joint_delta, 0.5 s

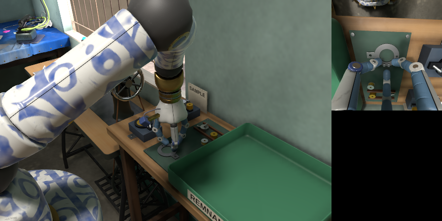R joints 25 57 52 102 -58 52 -3, 523 99 25, 0 0 -100, 54 84 0, 26, tips 0 -21 147, 17 11 146, -18 10 147. Torso joints 519. Base. Camera 47 -451 588, 54 65 -53, 75 -66 -5

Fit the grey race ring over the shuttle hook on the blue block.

R501497500503501500500496t500503500i499497500m503498500 B500500500
